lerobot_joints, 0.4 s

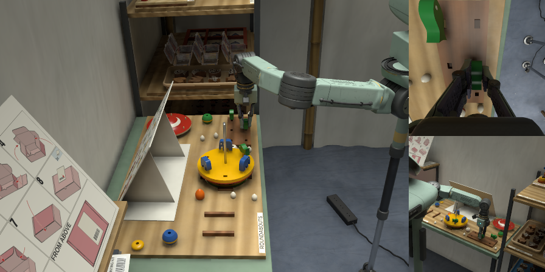R joints -15 105 97 100 76 81 -162, 650 -292 64, 0 0 -100, -98 19 0, 15. Torso joints 608. Base. Camera 935 1151 916, -7 -85 -53, -99 12 -6
{"j1.pos": -15.3, "j2.pos": 105.2, "j3.pos": 96.5, "j4.pos": 100.2, "j5.pos": 76.2, "j6.pos": 81.2, "j7.pos": -162.3, "grip.pos": 13, "t1.pos": 608.0, "forward.pos": 0.0, "left.pos": 0.0, "turn_left.pos": 0.0}

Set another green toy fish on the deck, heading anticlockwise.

{"j1.pos": -15.6, "j2.pos": 106.5, "j3.pos": 95.1, "j4.pos": 100.0, "j5.pos": 74.7, "j6.pos": 82.4, "j7.pos": -161.9, "grip.pos": 7, "t1.pos": 608.0, "forward.pos": 0.0, "left.pos": 0.1, "turn_left.pos": 0.0}
